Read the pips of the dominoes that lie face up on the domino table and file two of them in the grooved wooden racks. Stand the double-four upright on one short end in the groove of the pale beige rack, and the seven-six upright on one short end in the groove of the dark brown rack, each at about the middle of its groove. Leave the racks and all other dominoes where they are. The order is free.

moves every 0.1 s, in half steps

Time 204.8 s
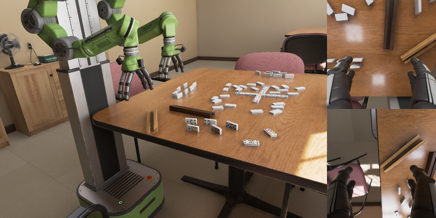C521 R467565488500600500562500579126t518426647i518574647m482574647r482426647e397518515 L507565557500600500438500421126t518574647i518426647m482426647r482574647e446518601

Lt500499500i500501500m500501500r500499500
R502494493499502499500 L506498486t500494500i500506500m500506500r500494500
R510486481497504497500 L518498463499500499500t500488500i500512500m500512500r500488500
R516474464495508494500 L532494439496498496500t500489500i500512500m500512500r500489500
R523466450492510491500 L538492423493496493500t500491500i500511500m500511500r500489500
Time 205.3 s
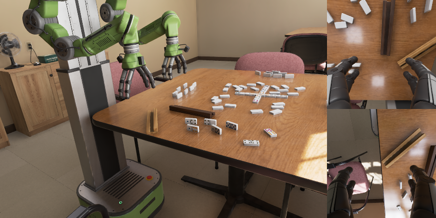C521 R470561483503600497565500576126t518426647i518574647m482574647r482426647e399518514 L512565547502600499439500421107t518562647i518439647m482439647r482562647e452519597

R525458438491512490500 L545486412491494490500t500494500i500511500m500511500r500489500
R522456432489514488500 L546484408490492485500t500495500i500511500m500511500r500489500
R517452429488516489500 L547480405487492482500t500495500i500511500m500511500r500489500
R513452427488516489500 L545478403484492479500t500493500i500511500m500511500r500489500
R508452428488514489500 L547474405483490478500t500492500i500511500m500511500r500489500
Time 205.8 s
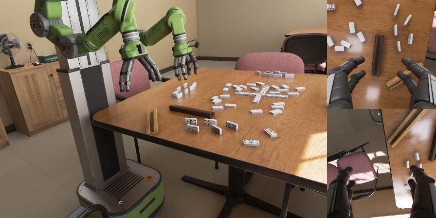C521 R476549463512598487575499567126t518426647i518574647m482574647r482426647e406516509 L525560521517598490445501416080t518552647i518455647m482455647r482545647e465522584

R504452427485514489500 L547474405482490476500t500491500i500512500m500512500r500488500
R500450428485514489500 L545474406483490475500t500491500i500512500m500512500r500488500
R494448427485516489500 L545472406483488472500t500491500i500505500m500505500r500495500
R486450430486516491500 L544472408483488472500t500492500i500505500m500505500r500495500
R480450432486516491500 L544472408482488471500t500489500
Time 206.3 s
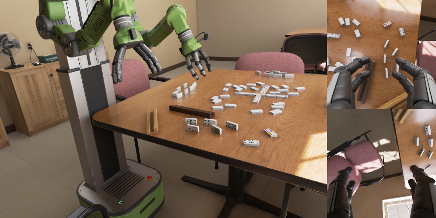C521 R475536443519594473583499556126t518426647i518574647m482574647r482426647e411514503 L539553496540589480455501411055t518538647i518467647m482467647r482533647e472522570

R477452438485514492500 L545470406482488471500t500495499i500510498m500510498r500490498
R478458445486512494500e501488489 L545470406483488469500t500484496i500525492m500525492r500475492
R480466456489510494500e501490489 L545470406485488468500t500497500i500502500m500502500r500498500e508494466
R483476469492508497500e500496494 L545470409485488468500t500501501i500491502m500491502r500508502e514482437
R491482484493506498500 L545468409486488469500
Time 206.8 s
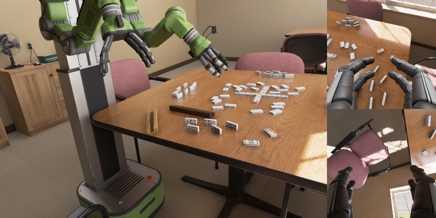C521 R470527430521590462588500547126t518426647i518574647m482574647r482426647e411512500 L553545470565572477466500406041t518530646i518473646m482473646r482527646e477519554

R496492496 L545466406488488468500i500493501m500493501
L543470410489490470500
L542470415490490471500
L535474428490492477500
L526480448492496483500
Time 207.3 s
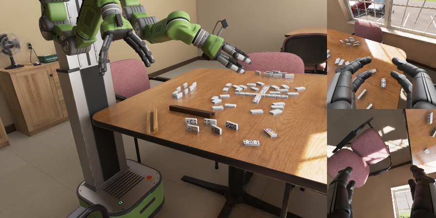C521 R470527429520590461588500547126t518426647i518574647m482574647r482426647e411512500 L564538448582553479475500403046t518531647i518469646m482469646r482530647e482506534

L517486468
L511490482
L507494493499500499500
R500498503
L500498503
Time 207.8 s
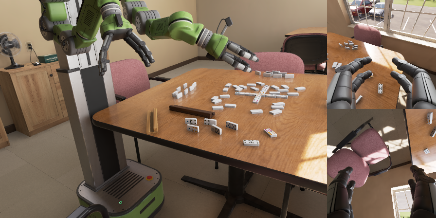C521 R470527429520590461588500547126t518426647i518574647m482574647r482426647e411512500 L567536443584550479476500403046t518531647i518469646m482469646r482530647e484500528

hold
hold
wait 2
R498496507 L500496508
hold
hold
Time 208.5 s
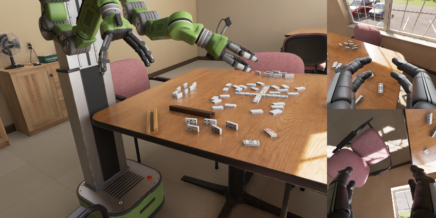C521 R470526430520590461588500547126t518426647i518574647m482574647r482426647e411511500 L567536444584550479476500403046t518531647i518469646m482469646r482530647e484501529

hold
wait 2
R500504503 L500502503
R500512503e504514496 L500512503e503508500
R500522503e504526496 L498522504e501524499
R500532503e504534496 L498532504e501534499
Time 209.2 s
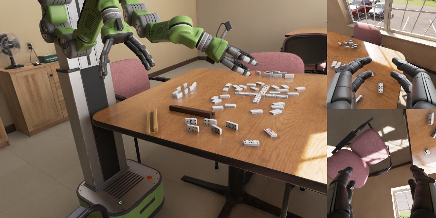C521 R470530430520590461588500547126t518426647i518574647m482574647r482426647e411515500 L567540444584550479476500403046t518531647i518469646m482469646r482530647e484504528

R500540503e503542497 L500538503e501540499
R498546504e501548499 L500546503e501546499
R498554504e500552500 L500554503e501548499
R500558503e500554500 L500556503e501544499
R500550503e501550499 L498550504e501544499
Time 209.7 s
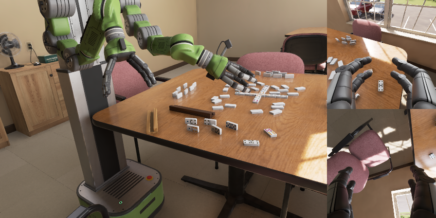C521 R470545430520590461588500547126t518426647i518574647m482574647r482426647e411528500 L567554444584550479476500403046t518531647i518469646m482469646r482530647e484516528

R500542503e503544497 L498542504e501544499
R498544504e501544499 L498544504e501542499
R498542504e503544497 L500542503e501542499
R500540503e503544497 L500540503e501542499
R500540503e503542497 L500540503e501540499
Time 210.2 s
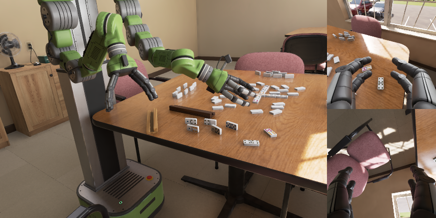C521 R470556430520590461588500547126t518426647i518574647m482574647r482426647e411540500 L567566444584550479476500403046t518531647i518469646m482469646r482530647e484528528

R500544503e501544499 L500544506e503540500
R500540503e503540497 L500540503e501538499
R500538503e503540497 L500540503e501540499
R500540503e503542497 L500540503e501542499
R500544503e501544499 L498542504e500542500
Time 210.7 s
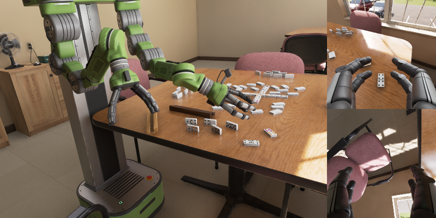C521 R470568430520590461588500547126t518426647i518574647m482574647r482426647e411551500 L567578444584550479476500403046t518531647i518469646m482469646r482530647e484540528

R500542503e501542499 L498540504e500540500
R498538504e503540497 L500538503e501538499
R498536504e503540497 L500536503e501538499
R500538503e503540497 L500538503e501538499
R500540503e503540497 L500540503e501538499
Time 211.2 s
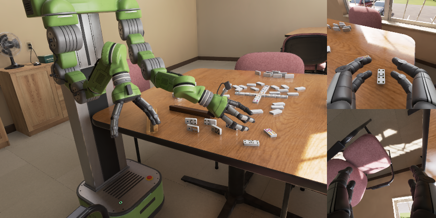C521 R470579430520590461588500547126t518426647i518574647m482574647r482426647e411563500 L567589444584550479476500403046t518531647i518469646m482469646r482530647e484551528

R500538503e503540497 L500540503e500540500
R500534503e504538496 L498532504e501540501
R500524503e504530496 L498522504e501534501
R500514503e504518496 L500514503e501520499
Le503508497
